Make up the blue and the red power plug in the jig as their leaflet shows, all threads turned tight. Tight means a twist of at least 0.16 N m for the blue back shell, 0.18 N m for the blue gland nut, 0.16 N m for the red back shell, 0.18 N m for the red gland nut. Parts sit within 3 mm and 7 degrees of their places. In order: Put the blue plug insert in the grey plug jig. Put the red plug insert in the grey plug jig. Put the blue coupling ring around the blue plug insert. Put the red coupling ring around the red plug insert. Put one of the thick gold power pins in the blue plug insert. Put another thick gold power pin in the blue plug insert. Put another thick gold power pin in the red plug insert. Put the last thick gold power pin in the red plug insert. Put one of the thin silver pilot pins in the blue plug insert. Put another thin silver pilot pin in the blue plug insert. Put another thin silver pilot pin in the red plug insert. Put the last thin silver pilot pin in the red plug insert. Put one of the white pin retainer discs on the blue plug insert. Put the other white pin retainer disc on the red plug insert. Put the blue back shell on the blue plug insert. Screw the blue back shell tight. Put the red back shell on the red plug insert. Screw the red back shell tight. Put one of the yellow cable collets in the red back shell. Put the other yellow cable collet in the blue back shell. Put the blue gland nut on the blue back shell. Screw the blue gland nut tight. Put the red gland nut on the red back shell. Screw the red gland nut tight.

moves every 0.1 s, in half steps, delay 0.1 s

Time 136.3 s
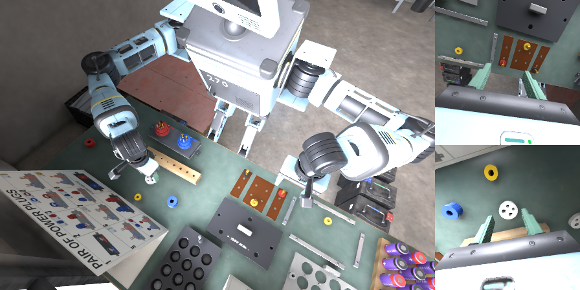C558 R444680327500600500414501552059e407618395 L561648303500600500414500551068e634609323

R497534504
R497536504
R500526500
R502516500
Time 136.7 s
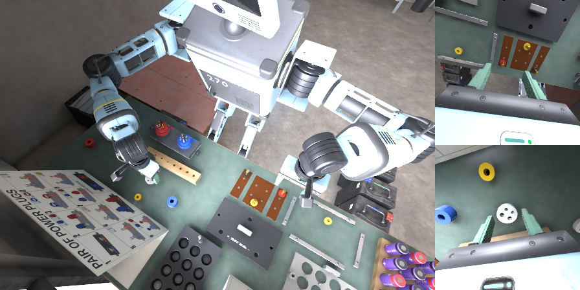C558 R443687327501600500414501552059e407622395 L561648303500600500414500551068e634609323

hold
hold
hold
R500500500500500500460
R500500500500500500460
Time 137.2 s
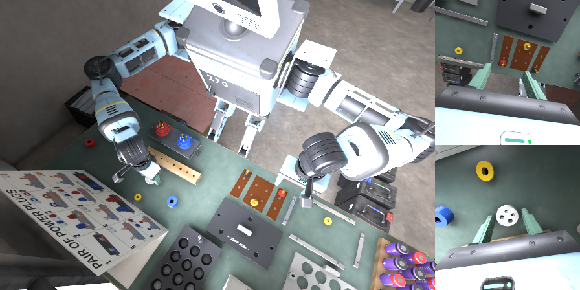C558 R444688327500600500414501552058e407622395 L561648303500600500414500551068e634609323

R500500500500500500460
R500500500500500500460
R500500500500500500490
R500500500500500500490
R500500500500500500490
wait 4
R500470500500498500500
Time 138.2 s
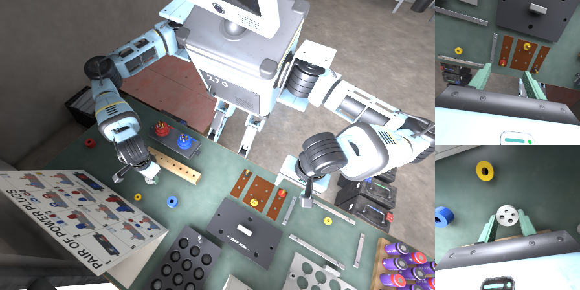C558 R444688327500600500414501552044e407622395 L561648303500600500414500551068e634609323

R503438505500492500500
R514410516500480500500e491448505
R528400534502470500500e488440511
R547406557502460500500
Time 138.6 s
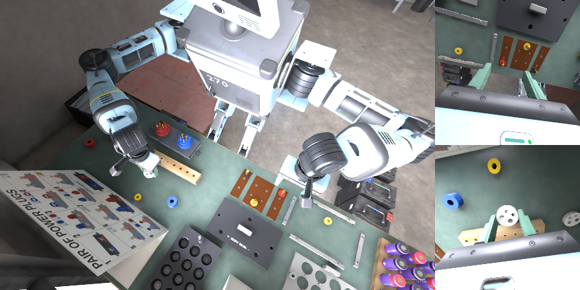C558 R447671331500600500408500540044e405613396 L561648303500600500414500551068e633609323

R562428579502454500500
R572454593500452500500
R578474597500454500500e495484509
R579490600502458500500e500486502
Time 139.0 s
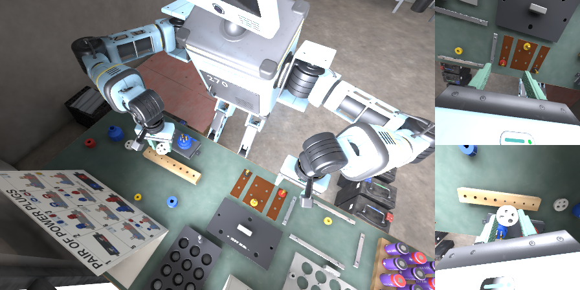C558 R462659350499600499400500506044e403607400 L561648303500600500414500551068e633609323

R574502593502464498500
R554524566502476498500
R529544536502488498500
R512540514502494498500
